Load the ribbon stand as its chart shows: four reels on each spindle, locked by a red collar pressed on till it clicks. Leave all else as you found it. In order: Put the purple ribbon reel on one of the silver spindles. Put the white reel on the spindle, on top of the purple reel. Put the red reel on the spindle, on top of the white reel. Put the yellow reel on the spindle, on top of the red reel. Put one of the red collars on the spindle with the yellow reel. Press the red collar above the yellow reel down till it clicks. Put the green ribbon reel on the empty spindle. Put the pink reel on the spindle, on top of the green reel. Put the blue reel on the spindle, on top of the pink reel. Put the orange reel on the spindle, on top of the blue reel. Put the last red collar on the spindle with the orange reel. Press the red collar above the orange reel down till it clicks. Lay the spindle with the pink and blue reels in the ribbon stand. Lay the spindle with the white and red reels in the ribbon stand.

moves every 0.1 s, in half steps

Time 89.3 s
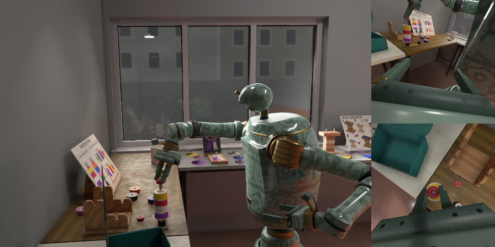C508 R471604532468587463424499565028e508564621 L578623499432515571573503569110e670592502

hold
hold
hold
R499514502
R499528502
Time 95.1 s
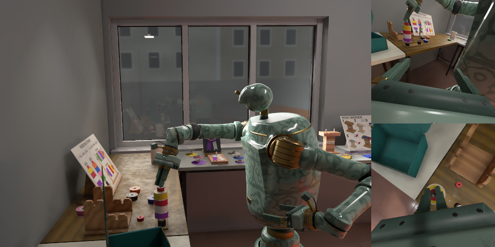C508 R470608531468587463424499565013e508568620 L578623499432515571573503569110e670592502

R502514501
R501516502
R500518500
hold
hold
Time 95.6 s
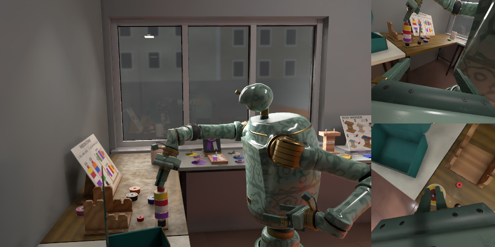C508 R470609531467586462424499565013e508569621 L578623499432515571573503569110e670593502

hold
hold
R499524502
R499534502
R499544502e500514500
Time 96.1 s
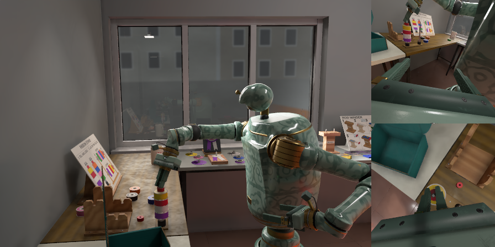C508 R471609531466586461424500565013e508569621 L579623499432515571573503569110e670592502

R498552501
hold
R494504498501500498500
hold
hold
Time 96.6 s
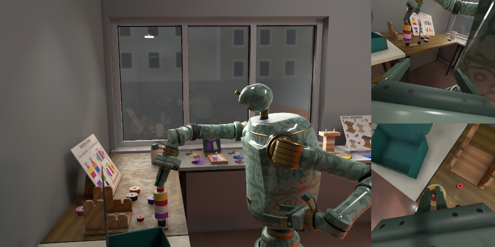C508 R470609531466585460424500565013e508568622 L578623499432515571573503569110e670593502

hold
hold
hold
hold
R501500504502500499500
